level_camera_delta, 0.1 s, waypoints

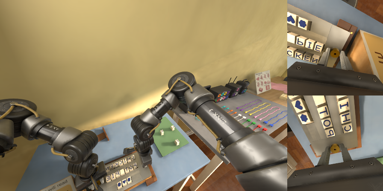R -1 610 258, 0 100 0, -36 0 93, 33. L -225 611 162, -2 100 -1, -84 -2 -54, 33. Base. Camera 666, 0 54 84, 100 0 0

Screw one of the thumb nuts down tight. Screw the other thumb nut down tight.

R500500500500509500467 L500500499500509500467 B500500500
